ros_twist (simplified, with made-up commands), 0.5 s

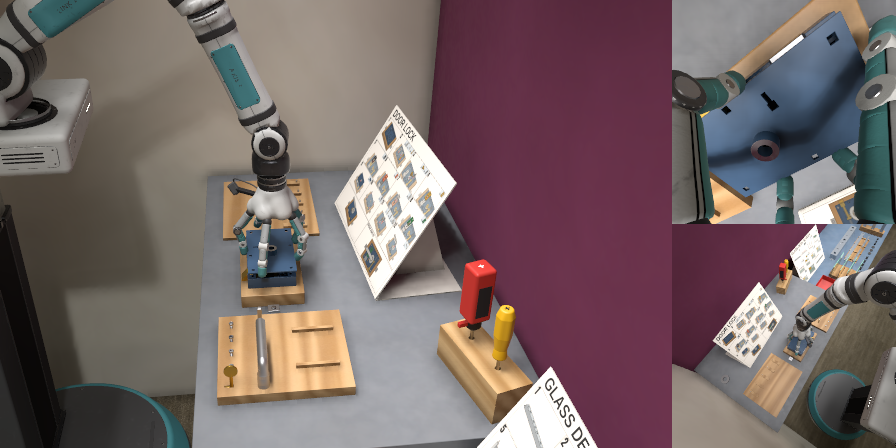R 541 -75 895, 0 -1 -100, 100 -3 0, 102, tips 0 -63 146, 99 -32 140, 33 46 147, -32 47 147, -92 -29 144. Base. Camera 452 -1350 1713, 15 85 -51, 99 -16 2

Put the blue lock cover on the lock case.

twist: {linear: {x: -0.002, y: 0.000, z: -0.002}, angular: {x: 0.00, y: 0.00, z: 0.00}}
gripper: {position: 0.087}
thumb: {thumb_x: 0.000, thumb_y: 0.000, thumb_z: 0.000}
index: {index_x: 0.000, index_y: 0.000, index_z: 0.000}
middle: {middle_x: 0.008, middle_y: 0.001, middle_z: 0.000}
ring: {ring_x: -0.008, ring_y: -0.001, ring_z: 0.000}
little: {little_x: 0.000, little_y: 0.000, little_z: 0.000}
cmd_vel: {linear: {x: 0.000, y: 0.000}, angular: {z: 0.000}}
